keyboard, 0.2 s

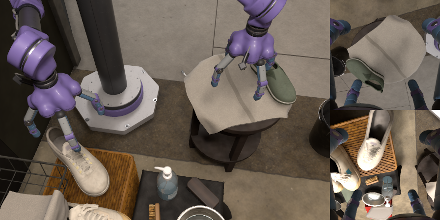R -289 735 458, 4 100 -3, 92 -2 38, 172, tips 0 -98 179, 94 0 180, 0 94 180, -94 0 180. L 246 729 632, 0 100 0, -94 0 -35, 172, tips 0 98 180, 94 0 180, 0 -94 180, -94 0 180. Camera 1517, -1 83 56, 100 1 0

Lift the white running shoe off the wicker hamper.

R> a13 f41 k1 e5 l2 x23 thumb 0 17 1 index -24 0 2 middle 0 -24 2 ring 24 0 2 L> e5 x20 thumb 0 -16 1 index -23 0 2 middle 0 23 2 ring 23 0 2
